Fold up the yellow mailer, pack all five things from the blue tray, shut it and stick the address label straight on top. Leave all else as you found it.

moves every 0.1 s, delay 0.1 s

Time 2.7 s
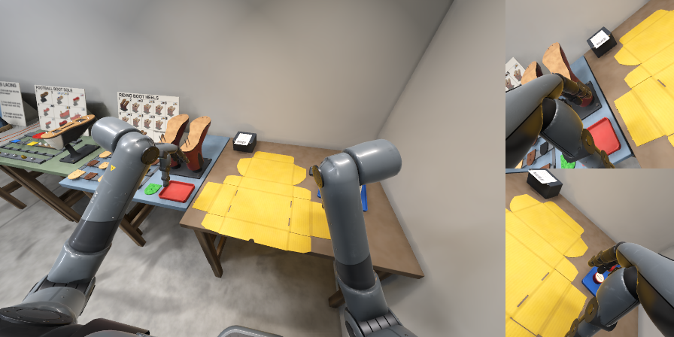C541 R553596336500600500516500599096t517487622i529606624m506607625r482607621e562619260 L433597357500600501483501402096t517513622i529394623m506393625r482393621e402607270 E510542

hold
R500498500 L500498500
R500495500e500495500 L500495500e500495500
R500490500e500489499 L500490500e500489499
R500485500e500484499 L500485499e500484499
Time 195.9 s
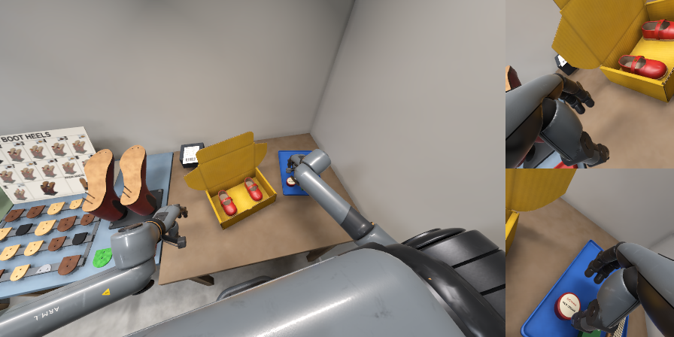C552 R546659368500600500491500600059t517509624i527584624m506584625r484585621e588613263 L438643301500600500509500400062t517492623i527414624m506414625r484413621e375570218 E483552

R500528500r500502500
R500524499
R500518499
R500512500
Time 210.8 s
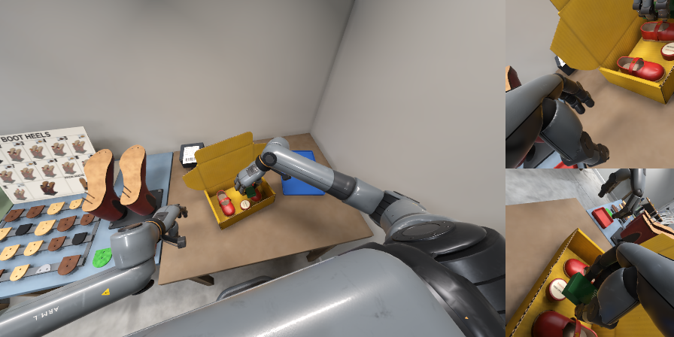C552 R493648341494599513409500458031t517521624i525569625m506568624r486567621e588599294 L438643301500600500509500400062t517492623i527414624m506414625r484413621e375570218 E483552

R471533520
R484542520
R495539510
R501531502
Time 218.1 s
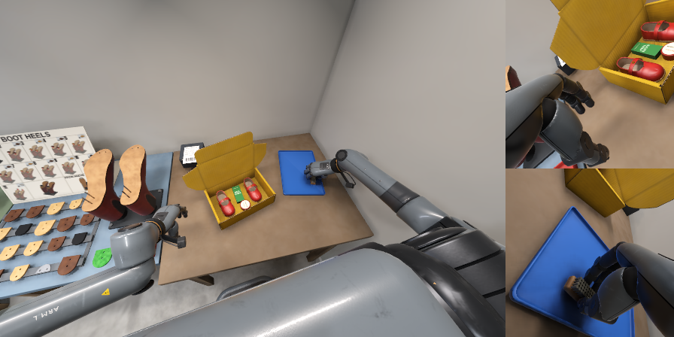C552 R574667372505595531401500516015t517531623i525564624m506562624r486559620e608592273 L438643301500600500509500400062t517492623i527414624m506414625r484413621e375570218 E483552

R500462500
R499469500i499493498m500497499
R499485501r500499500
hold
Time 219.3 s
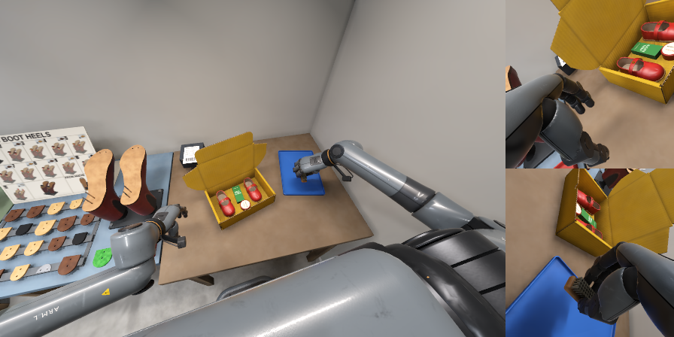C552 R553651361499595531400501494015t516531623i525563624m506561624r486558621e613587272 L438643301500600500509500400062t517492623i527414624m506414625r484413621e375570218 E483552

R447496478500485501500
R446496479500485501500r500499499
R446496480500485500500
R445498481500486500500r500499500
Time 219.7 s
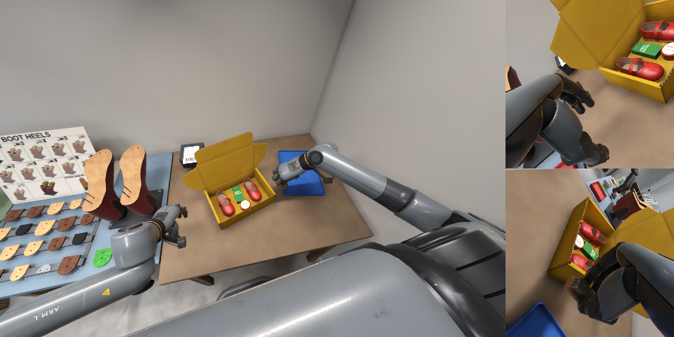C552 R526648350491595530405500469015t516530623i525563624m506561624r486557620e606592279 L438643301500600500509500400062t517492623i527414624m506414625r484413621e375570218 E483552

R441500481500491501500r500500501
R436500481500496501500
R438500486t502511497r500499499
R443502495t502512497i499492498r500498499
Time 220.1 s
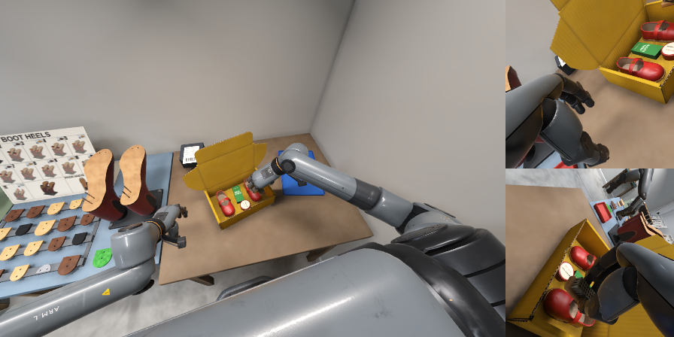C552 R499648342487595528409500458015t516531623i525563624m506561624r487557621e593600287 L438643301500600500509500400062t517492623i527414624m506414625r484413621e375570218 E483552

R456512513t502514496i499491497m500497499
R471523526
R486530520i499490497m500496499
R497531508
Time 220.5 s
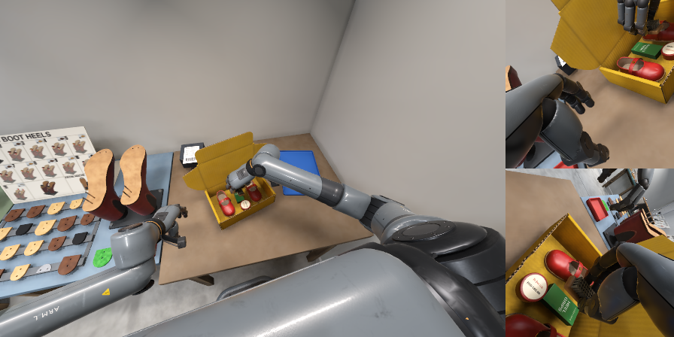C552 R482655348488595528409501458015t517531623i525563624m506561624r487557620e580604295 L438643301500600500509500400062t517492623i527414624m506414625r484413621e375570218 E483552

R502526501
R502520499
R501513500500500500500t502512497i499492498m500497499
R501509501t501509497i500493498m500498499
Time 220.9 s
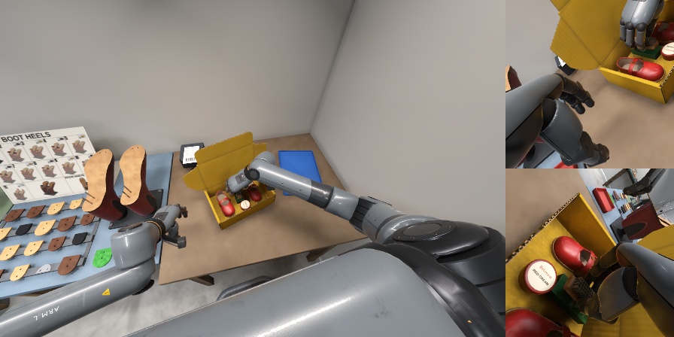C552 R482665349487595528409500458015t517531623i525563624m506561624r487557620e578606294 L438643301500600500509500400062t517492623i527414624m506414625r484413621e375570218 E483552

Rt501509498
Rt501510497
Rt501513497i500493498
R501502500t501514496i499492498m500497499
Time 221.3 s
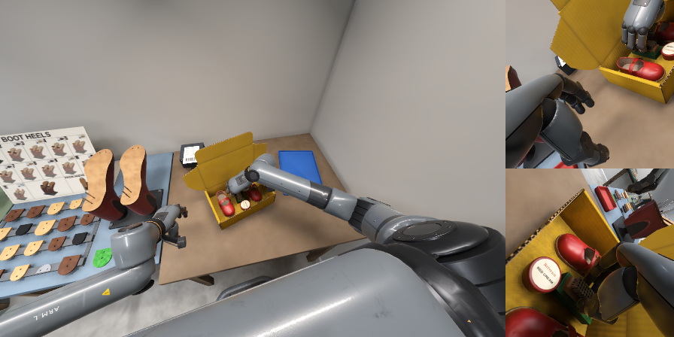C552 R482667349487595528409500458015t517530623i525563624m506561624r487556620e577606294 L438643301500600500509500400062t517492623i527414624m506414625r484413621e375570218 E483552

Rt501511497i500494498m500498499 Lt500496500i500504500m500503500r500503500
Rt500503499i500498499m500499500 Lt500491500i499509500m500508500r501508500
R501501500t500499500i500501500m500501500r500501500 Lt500488500i499512500m500512500r501512500
R501499500t500498500i500501500m500502500r500502500 Lt500496500i500502500m500501500r501506500
R501497500t500498500i500502500m500502500r500503500 Li500501500m500501500r500501500
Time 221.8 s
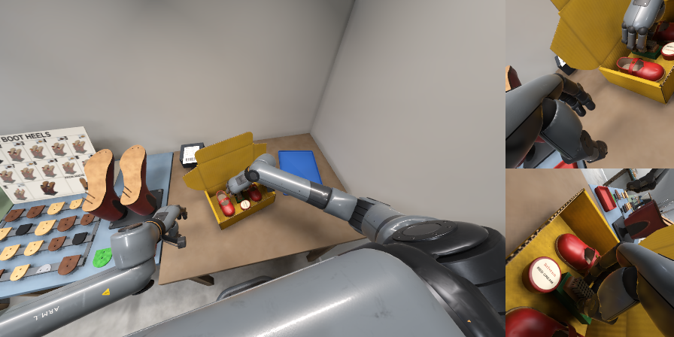C552 R482667349487595528409500458017t517529623i525563624m506561624r487556620e577606294 L438643301500600500509500400046t517485623i526422625m506422625r485421621e375570218 E483552

R501489500t500498500i500502500m500503500r500503500 Lt500498500i500503500m500504500r500503500
R501479500t500495500i501506500m500507500r499507500 Lm500505500
R501468499t500493500i501508500m500510500r499511501 Lt499500500i500500501m500501500
R504462496r499511501e510494501 Lt500495500i500502500m500501500
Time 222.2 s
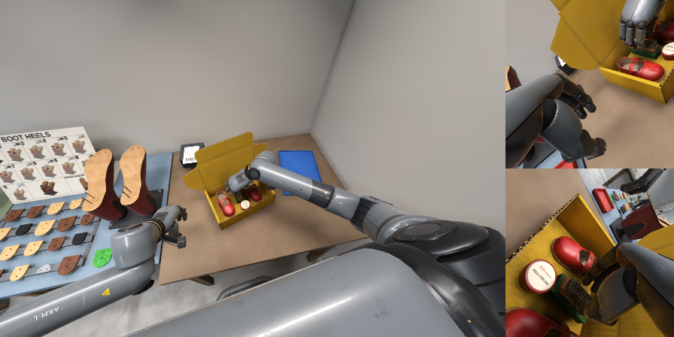C552 R482660349487595528409500458026t517525623i525568624m506567624r486562620e580604295 L438643301500600500509500400039t517482623i526426625m506426625r485426621e375570218 E483552

R520467487r499509501 Lt500499500i500501500
R536476479499501500500 Lt500497500i500503500
R538479487493509500500 Lt499500500i500500499
R532480500487518499500 Lt499500500i500499500
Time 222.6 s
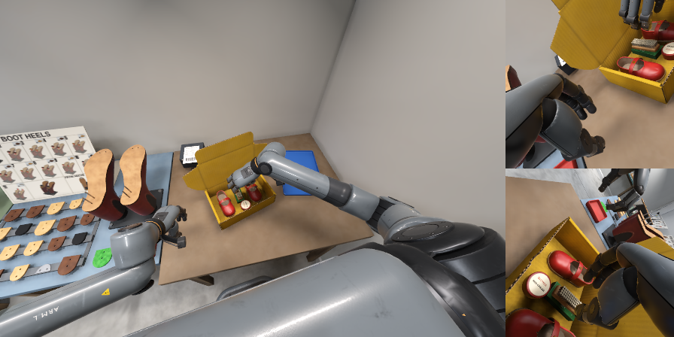C552 R491648343487595528409500459036t517521623i526573624m506573624r485573621e590601290 L438643301500600500509500400037t517480623i526427625m506426625r485426621e375570218 E483552

R528481508485522498500 Lt500501500i500499500
R527481510484523498500 Lt501500500
R527481509484523499500
R528481508485522499500
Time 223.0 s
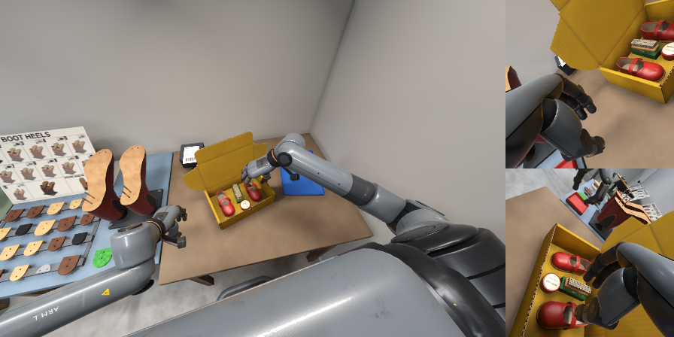C552 R504639345495599510401496489036t517521623i526573624m506573624r485573621e597598286 L438643301500600500509500400037t517480623i526426625m506426625r485426621e375570218 E483552

R529480508485522498500
R527482508486521498500
R516489506491513499500
hold
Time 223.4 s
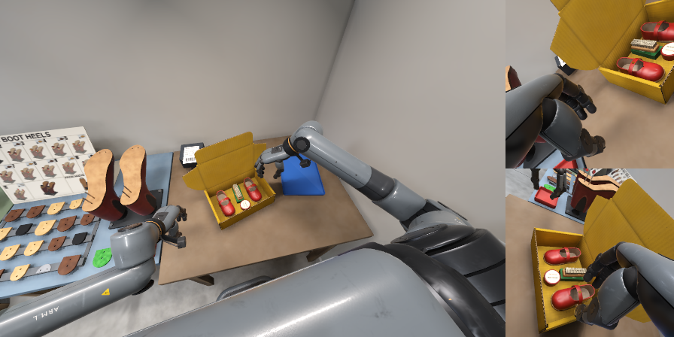C552 R517630348496599488403500525036t517521623i526573624m506573624r485573621e602593284 L438643301500600500509500400037t517480623i526427625m506426625r485426621e375570218 E483552

hold
R500500500
hold
R500505500e499507499 L500505500e500505500
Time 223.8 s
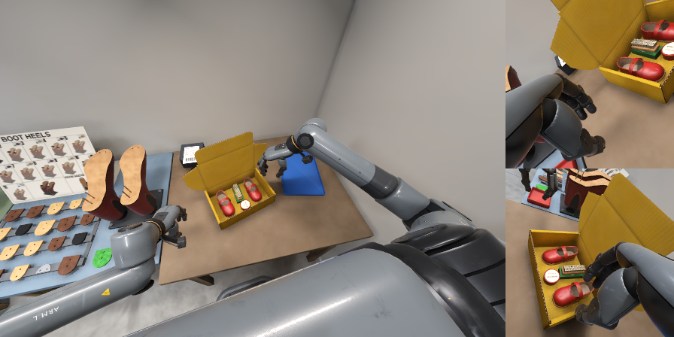C552 R517630348496599486403500526036t517521623i526573624m506573624r485573621e602593285 L438643301500600500509500400037t517480623i526427625m506426625r485426621e375570218 E483552

R500513500e499515499 L500513500e500513500
R500518500e500519500 L500518500e500518500
R500517500e500517500 L500516500e500517500
R500511500e500512500 L500510500e500511500
